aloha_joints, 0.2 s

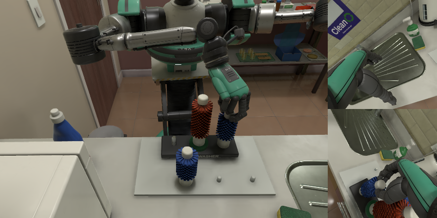R joints 107 24 -84 105 -109 75 -125, 483 71 159, 0 0 -100, 87 49 0, 20, tips 15 28 124, 24 63 125, 6 63 126, -10 42 59, -22 40 53. L joints 110 66 -61 94 81 -96 25, 519 354 322, 0 0 -100, -100 0 0, 96, tips 15 12 123, 21 -106 124, 4 -106 125, -13 -107 122, -28 -104 102. Torso joints 226. Camera 909 -119 546, -76 2 -64, 6 100 -4
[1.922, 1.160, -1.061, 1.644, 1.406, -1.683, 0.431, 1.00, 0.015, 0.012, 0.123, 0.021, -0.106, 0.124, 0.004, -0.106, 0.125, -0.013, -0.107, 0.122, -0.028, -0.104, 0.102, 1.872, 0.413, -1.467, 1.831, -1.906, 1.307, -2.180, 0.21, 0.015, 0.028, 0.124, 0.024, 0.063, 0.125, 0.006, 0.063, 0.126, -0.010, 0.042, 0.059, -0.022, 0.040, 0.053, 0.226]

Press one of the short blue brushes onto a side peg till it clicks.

[1.921, 1.161, -1.062, 1.645, 1.407, -1.682, 0.431, 1.00, 0.015, 0.012, 0.123, 0.021, -0.106, 0.124, 0.004, -0.106, 0.125, -0.013, -0.107, 0.122, -0.028, -0.104, 0.102, 1.874, 0.412, -1.465, 1.829, -1.904, 1.308, -2.182, 0.21, 0.015, 0.027, 0.124, 0.024, 0.064, 0.125, 0.006, 0.064, 0.126, -0.010, 0.042, 0.059, -0.021, 0.040, 0.054, 0.227]
